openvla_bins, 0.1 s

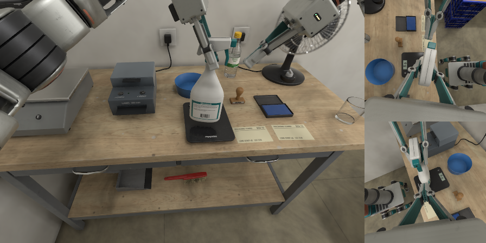R 184 -164 473, -61 51 61, 14 -68 72, 0. L 83 -169 479, 42 70 58, -16 68 -71, 31. Camera 476, 0 -72 -69

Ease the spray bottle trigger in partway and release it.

128 128 128 128 128 128 1 128 128 128 128 128 128 38
